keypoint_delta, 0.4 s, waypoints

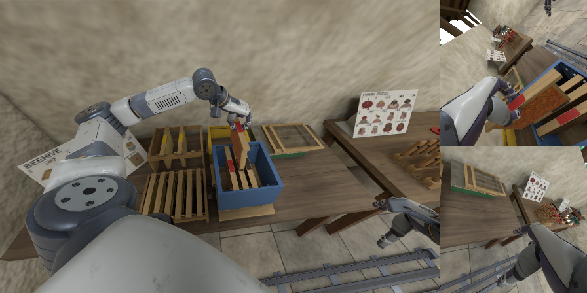R 445 438 130, 0 100 0, 58 0 81, 96, tips 15 -12 123, 24 106 124, 7 107 125, -10 40 66, -22 39 60. L 75 366 462, 8 98 16, -99 10 -12, 19, tips 15 -30 124, 23 -64 125, 7 -64 124, -10 -43 56, -22 -42 51. Base. Head 36 46. Camera 742, 0 72 70, 100 0 0

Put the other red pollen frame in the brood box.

R500500499500500501500500501t500501500i500500500m500500500r500500500l500500500 L595507452515498503486501499t502477492i499511496m499510496r500500500l500500500 B500500500 E499500
